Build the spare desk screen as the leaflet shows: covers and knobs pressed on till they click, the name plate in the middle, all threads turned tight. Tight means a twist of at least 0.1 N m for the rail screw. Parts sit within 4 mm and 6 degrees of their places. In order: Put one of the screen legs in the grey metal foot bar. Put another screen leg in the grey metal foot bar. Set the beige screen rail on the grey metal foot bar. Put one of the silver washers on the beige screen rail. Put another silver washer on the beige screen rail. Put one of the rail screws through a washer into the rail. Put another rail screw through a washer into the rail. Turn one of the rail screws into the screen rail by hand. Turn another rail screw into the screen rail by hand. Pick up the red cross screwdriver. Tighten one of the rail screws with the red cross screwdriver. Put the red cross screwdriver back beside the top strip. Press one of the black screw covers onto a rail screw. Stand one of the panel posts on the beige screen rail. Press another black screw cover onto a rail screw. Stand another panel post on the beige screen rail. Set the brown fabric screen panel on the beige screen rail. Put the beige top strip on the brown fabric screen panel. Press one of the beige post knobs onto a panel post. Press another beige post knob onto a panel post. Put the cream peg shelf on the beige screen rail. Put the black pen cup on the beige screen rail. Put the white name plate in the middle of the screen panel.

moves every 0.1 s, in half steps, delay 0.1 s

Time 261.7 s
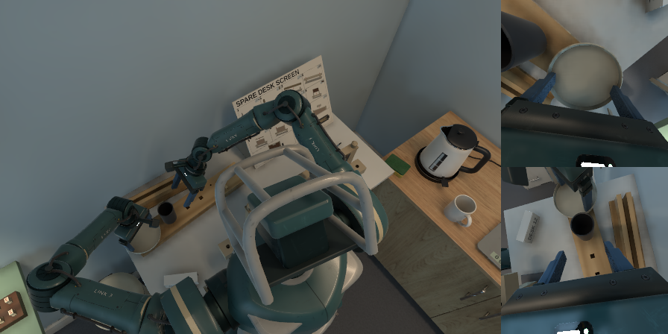C559 R441769382456585470443499582073e530683405 L407789355499600500459499409103e395696293

R446532467 L500462500e498478489
R453528471 L500456500500504500500
R469518481 L500454500500510500500
R484508490 L502440498500532500500
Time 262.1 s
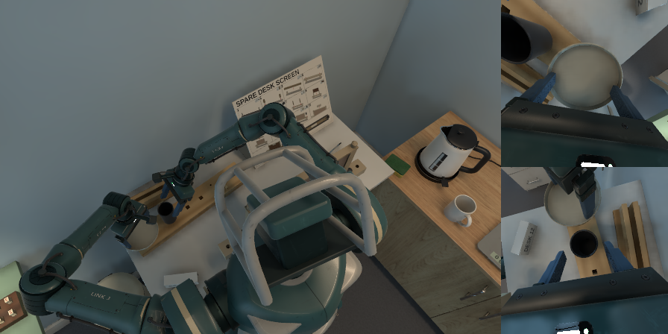C559 R431775376457585470443500582073e519690399 L407780355499600500456499410103e395690290

L503428495500556500500
L504420493500570500500
L506416491500576500500
L506414491498578500500
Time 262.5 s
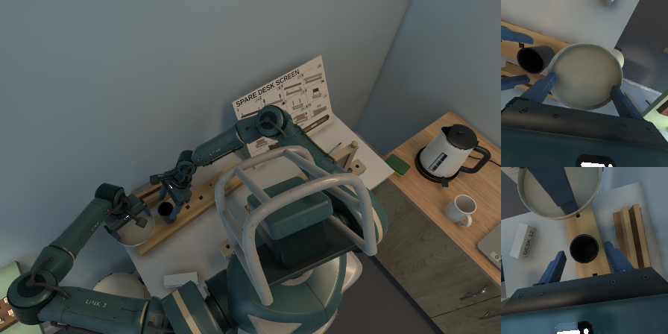C559 R430775375456585470443499582073e518690398 L408765354499600500424500436103e394685285

L504412493498578500500e503462478
L504414493500578500500
L506414493500578500500
L504418493500574500500
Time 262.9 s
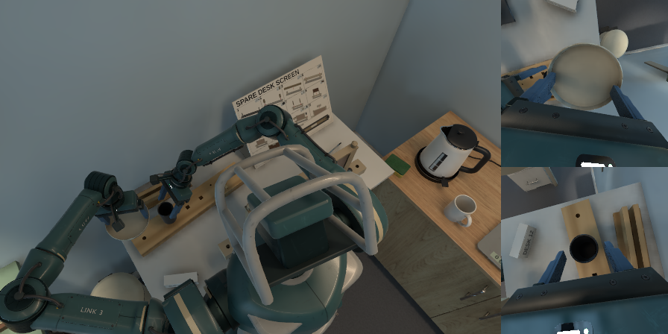C559 R430775375456585470443499582073e518690398 L409744352500600500400500496103e395677279

L503426495500566500500
L503444495498550500500
L503464497498532502500
L500484498500516500500
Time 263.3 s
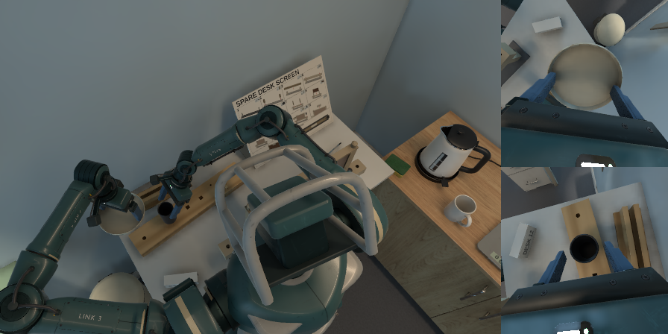C559 R430775375456585470443499582073e518690398 L410731351499600499406500534103e396674278

L500496500
L500500500500500500500
hold
hold
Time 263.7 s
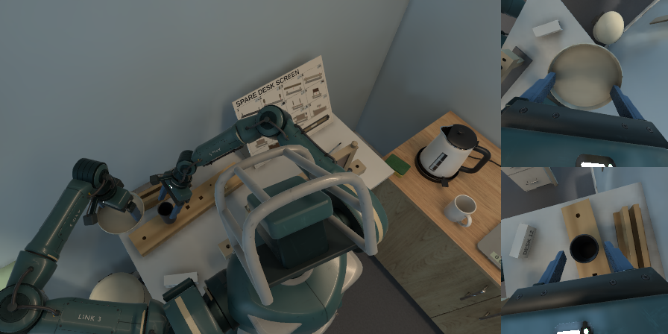C559 R430775375456585470443499582073e518690398 L410731351500600500407500536103e396674277

R497506497
R491516494
R486528491
R482534488
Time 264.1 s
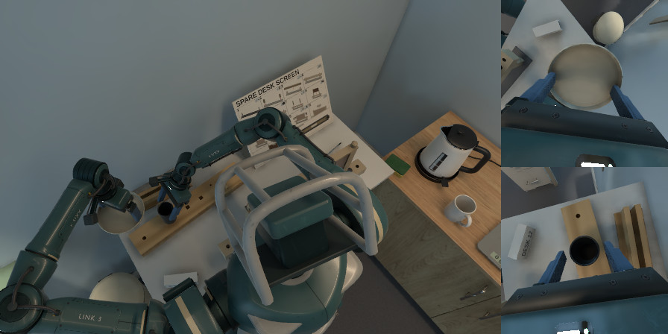C559 R429779374456585470443499582073e516693397 L410731351500600500407500536103e396674277

R486530489
R491520494
R495510497
hold
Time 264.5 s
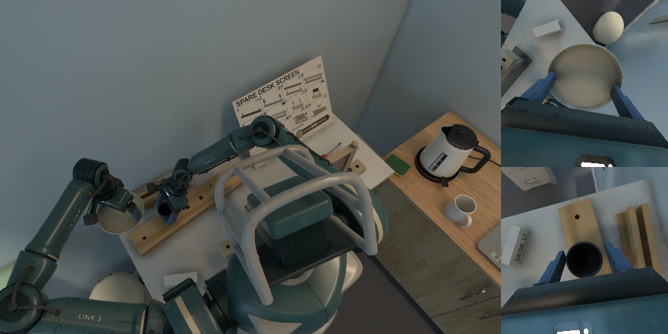C559 R426783373457585470443499582073e514697395 L410731351500600500407500536103e396674277

hold
R500500500500500500460
R500500500500500500460
R500500500500500500460
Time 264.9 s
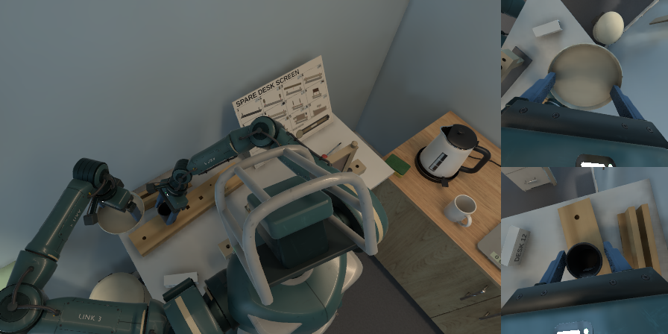C559 R426783373456585470443499582060e514697395 L410731351500600500407500536103e396674277

R500498500500500500460
R500498500500500500490
R500500500500500500490
R500500500500500500490
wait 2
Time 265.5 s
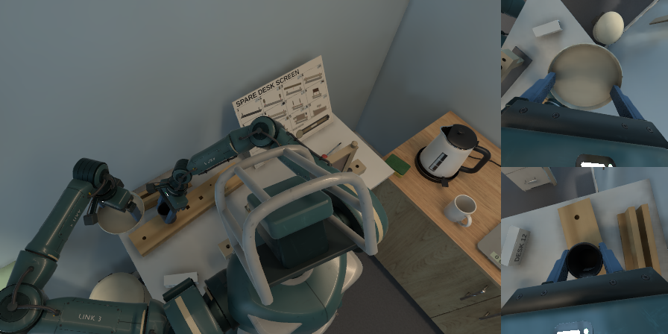C559 R426783373456585470443499582053e513697395 L410731351500600500407500536103e396674277

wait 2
R500488500
R500476500
R500466500
R502462500
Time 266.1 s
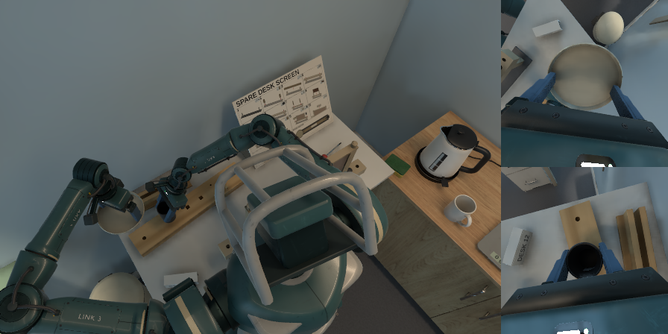C559 R426779372456585470443499582053e514694395 L410731351500600500407500536103e396674277

R505460503
R515462507500498500500 L500500502
R545472520500496500500 L504506509
R574480535500494500500 L512516519
